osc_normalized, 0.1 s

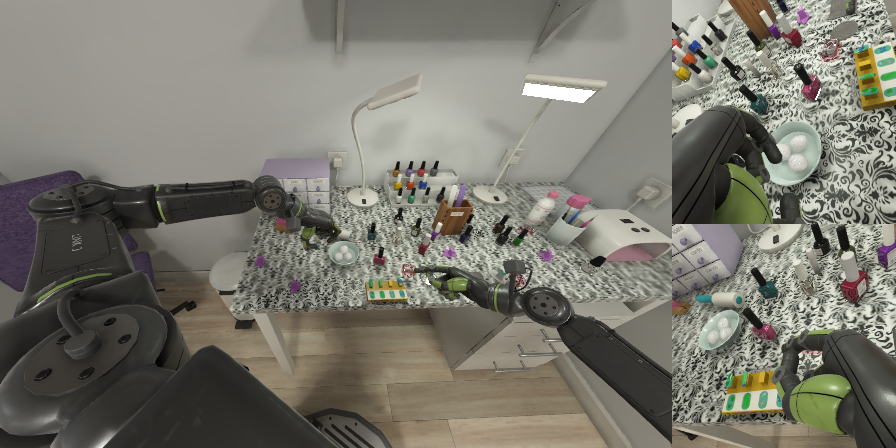R 465 10 832, -47 72 -51, 88 42 -22, 0, tips 33 78 95, 28 109 122, 5 40 64, -10 37 59, -22 37 55. L 439 300 855, -5 -8 -100, -85 53 0, 17, tips 17 -24 106, 17 -69 108, 6 -43 75, -10 -41 65, -22 -40 59. Base. Head 31 42. Camera 94 45 1331, 63 38 -68, 52 -86 0

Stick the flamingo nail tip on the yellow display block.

[0.000, 0.000, 0.000, 0.000, 0.000, 0.000, 1.00, 0.000, 0.000, 0.000, 0.000, 0.000, 0.000, 0.000, 0.000, 0.000, 0.000, 0.000, 0.000, 0.000, 0.000, 0.000, -0.130, 0.080, -0.083, -0.002, -0.001, -0.126, 0.64, 0.000, 0.000, 0.000, 0.000, 0.000, 0.000, 0.000, 0.000, 0.000, 0.000, 0.000, 0.000, 0.000, 0.000, 0.000, 0.000, 0.000, 0.000, 0.000, 0.000]
